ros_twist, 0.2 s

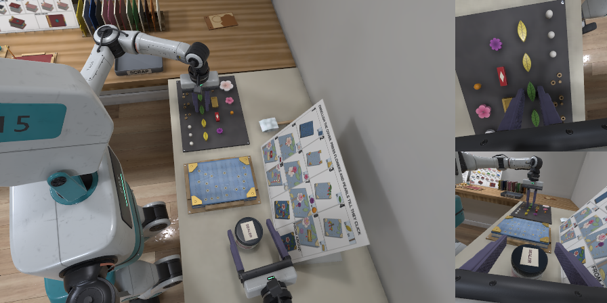R 438 -186 96, 7 95 -31, 100 -7 0, 105. L 457 330 23, 0 0 -100, -98 19 0, 29. Base. Camera 284 -343 898, 20 45 -87, 94 -35 3

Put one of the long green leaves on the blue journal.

right_twist: {linear: {x: 0.000, y: 0.000, z: 0.000}, angular: {x: 0.00, y: 0.00, z: 0.00}}
right_gripper: {position: 0.105}
left_twist: {linear: {x: -0.002, y: 0.000, z: -0.006}, angular: {x: 0.01, y: 0.02, z: -0.02}}
left_gripper: {position: 0.012}
cmd_vel: {linear: {x: 0.000, y: 0.000}, angular: {z: 0.00}}
